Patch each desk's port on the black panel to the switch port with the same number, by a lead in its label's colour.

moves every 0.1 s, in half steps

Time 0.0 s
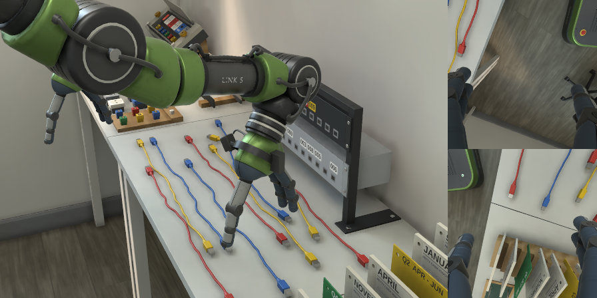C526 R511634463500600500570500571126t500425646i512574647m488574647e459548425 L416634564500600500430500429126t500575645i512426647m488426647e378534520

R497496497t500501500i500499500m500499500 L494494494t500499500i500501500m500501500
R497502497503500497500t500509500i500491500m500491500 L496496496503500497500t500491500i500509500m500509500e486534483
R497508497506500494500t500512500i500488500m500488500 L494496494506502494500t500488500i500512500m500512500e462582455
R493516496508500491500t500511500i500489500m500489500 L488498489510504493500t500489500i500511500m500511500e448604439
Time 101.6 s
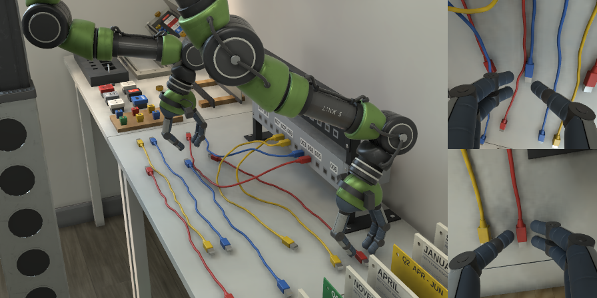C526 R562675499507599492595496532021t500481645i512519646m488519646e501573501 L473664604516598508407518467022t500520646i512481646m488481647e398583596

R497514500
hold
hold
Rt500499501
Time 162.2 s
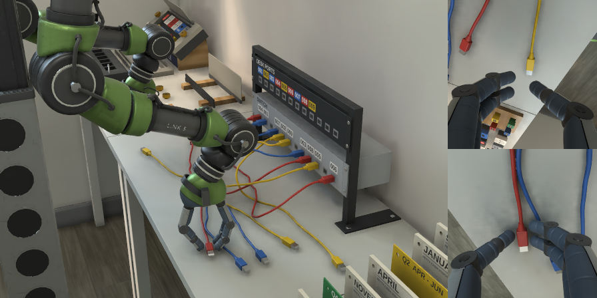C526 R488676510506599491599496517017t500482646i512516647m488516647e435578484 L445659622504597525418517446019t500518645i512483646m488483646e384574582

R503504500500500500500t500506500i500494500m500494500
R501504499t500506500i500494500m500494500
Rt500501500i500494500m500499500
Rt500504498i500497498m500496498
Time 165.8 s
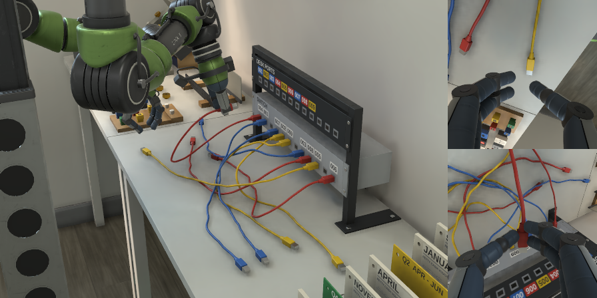C526 R497628575516588545472461588007t500487645i512510646m488512647e453580488 L445659622504597525418517446019t500518645i512483646m488483646e384574582

R538490590480462498500
R551496583476472502500
R562500574473484508500
R572504558473498510500
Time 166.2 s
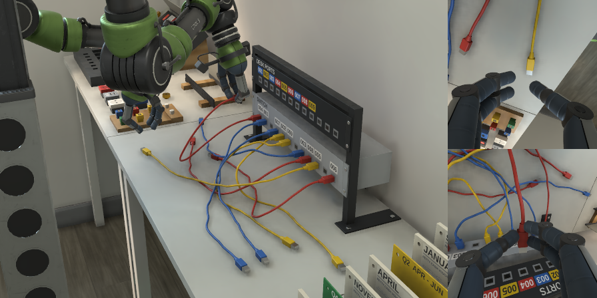C526 R506628593507594533453474584007t500487645i512510646m488512647e462579509 L445659622504597525418517446019t500518645i512483646m488483646e384574582

R572506544475506512500
R561506529478510512500
R544504518482510510500 L500498497
R526502508
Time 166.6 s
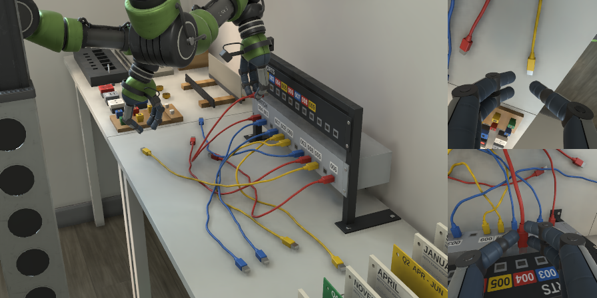C526 R517629599500598518458483589007t500487645i512510646m488512647e472574527 L445659623504597525418517446019t500518645i512483646m488483646e384574582

hold
hold
R499498496500500500500
hold
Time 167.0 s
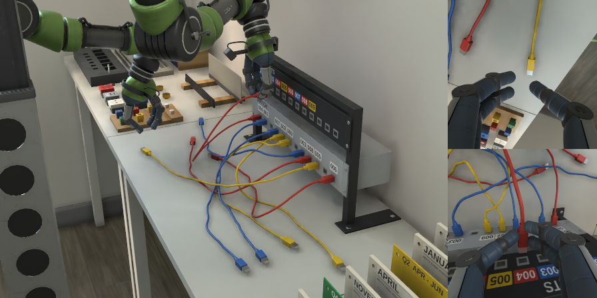C526 R518629600500599517459485590007t500487645i512510646m488512647e473573529 L445659622504597525418517446019t500518645i512483646m488483646e384574582

L499502499t500502500i500498500m500498500
R506500500499498496500 L500520497493498502500
R510498501500494492500 L500540497486496506500
R516498504500494492500 L501556496480496509500
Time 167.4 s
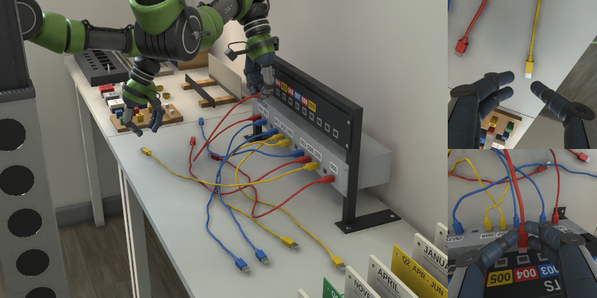C526 R519629600501599516458486590007t500487645i512510646m488512647e473573529 L445663622503598521418514444022t500520646i512481646m488481646e387575582

R518498504500496494500 L500562494480496509500
R520500505 L499556496485498507500
R520500505 L499546496
R520498505 L499534499496500501500
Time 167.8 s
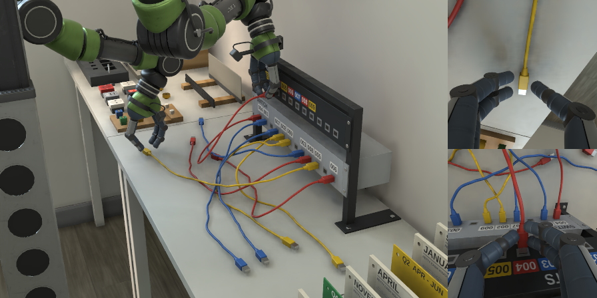C526 R523630601503599516456487589007t500488645i512510646m488512647e474572531 L445673622498599511419505442022t500520646i512481647m488481646e395577585

R520498505 L497526497
R523498508 L499516499
R527498509499502499500
L501502499
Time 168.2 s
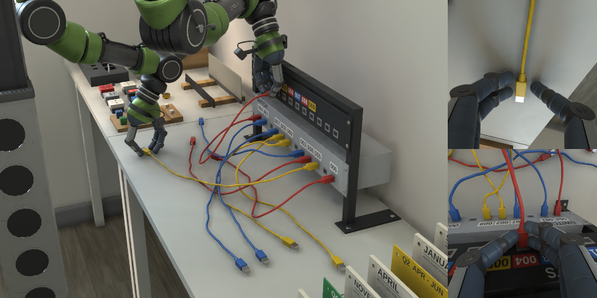C526 R525629602503599515456488589007t500488645i512510646m488513647e476570533 L444676621498599510419504442021t500519645i512481647m488481646e397578586

hold
R516500504 Lt500502501
hold
R511500503 Lt500503501
R506500500
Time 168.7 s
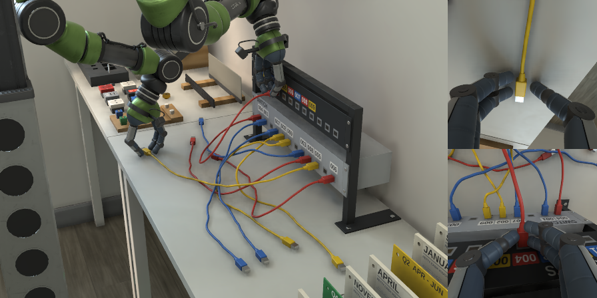C526 R526629602503599514456488589007t500488645i512510646m488513647e477570534 L444676621498599510419504442021t500519645i512481647m488481647e397578586

R499500499
R494500497 Lt500503501
R494500497500500500500
R496500496
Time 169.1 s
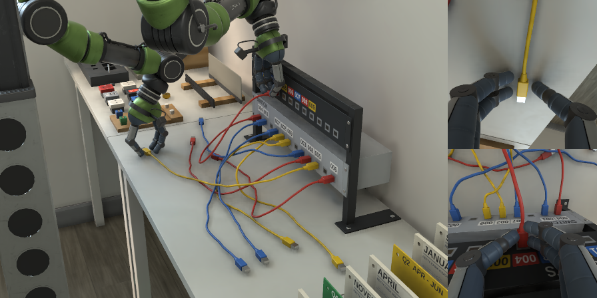C526 R525629602503599515456488589007t500488645i512510646m488513647e476571533 L445676622497599510419504442023t500521645i512481647m488481647e397578586

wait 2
R497500497t500516493i500488495m500486494 L500502497t500496500i500505500m500505500
R499500499t500507497i500495498m500493497 L501504496t500495500
Rt500498500i500504500m500501499 Li500505500
R497498497501500499500t500495501i500507501m500504500 L500502497t500495500i500505500m500505500
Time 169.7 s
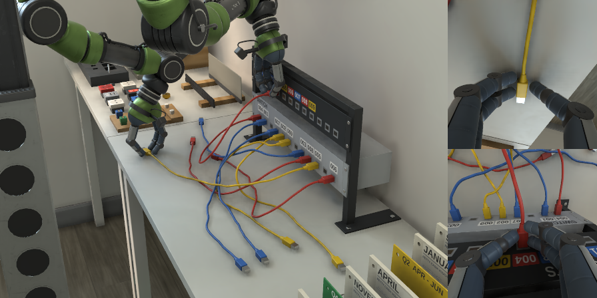C526 R525629602503599515456488589008t500487645i512510646m488513647e476570533 L445676621497599510419503442017t500518645i512484647m488484647e397578586

R490482493507496496500t500494501i500507501m500504500 Lt500496500i500505500m500505500
R480464486513494493500t500495501m500504500 Lt500496500i500505500m500505500
R458458465520498488500t500498500i500502500m500502500 Lt500501500i500505500m500500499
R441466443527506484500m500500499 Lt500499500i500501500m500501499
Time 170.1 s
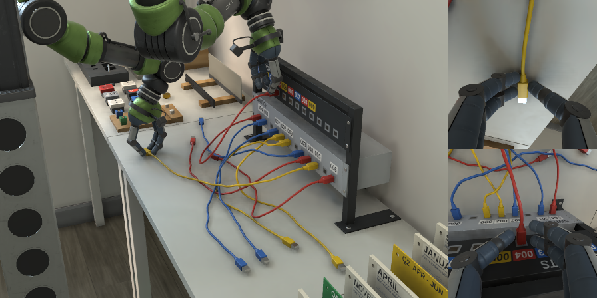C526 R522624600507597521454484587019t500481646i512517647m488518647e472574526 L445676621497599510419504442011t500516646i512489647m488487647e397578586

R433480422532514484500t500501500m500499500 Lt500493497i500505498m500507497
R439490411534518485500 L497500497t500485494i500509496m500512496
R451498398528526491500 L497480494500502500500t500480491i500514494m500516494
R464504388521534495500 L497456486500506500500t500482492
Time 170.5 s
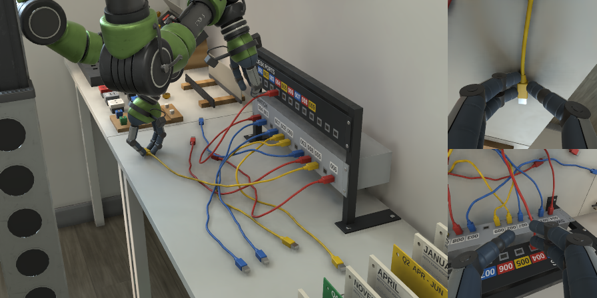C526 R512622585518591538461471587018t500482646i512517647m488517647e459580502 L445676621498599510419504442007t500513644i512490646m488488647e396578586

R479508380516540501500 L495446462501518499500i500514494
R486510376511540503500 L492450437501530499500
R491510377509542503500 L487458418501540496500
R489512379509542503500 L484462413501544493500
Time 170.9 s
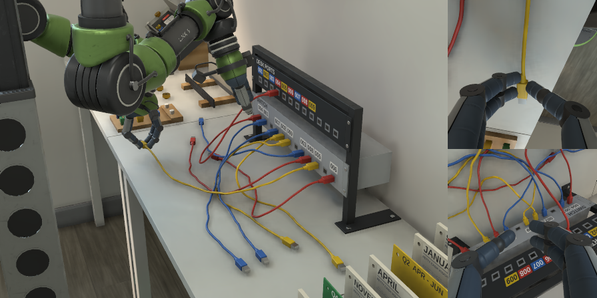C526 R509623563527587540484463592018t500482646i512517647m488517647e449580483 L444666612500599511410505456007t500513644i512490646m488488647e385575587

R491512380507542501500 L486464414500544489500
R491512380506542503500 L491464420498542487500
R492510381503542503500 L497462428497540483500
R492512381501544501500 L504460435495538479500
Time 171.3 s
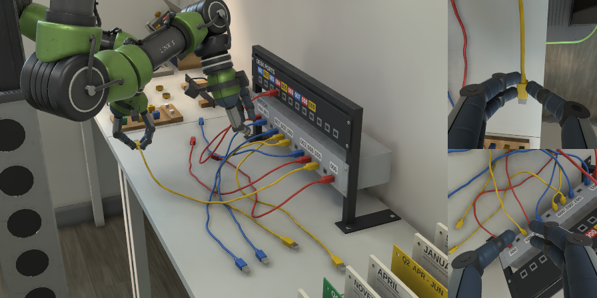C526 R508625541536586536509459591018t500482646i512517647m488517647e437575470 L443660597511599510403513481007t500513644i512490646m488488647e374571602

R494514383500544503500 L512456445492536476500
R494516388500544503500 L518452453491536475500
R492522398497542506500 L523450461491534475500
R493530410494542506500 L528450468492534473500
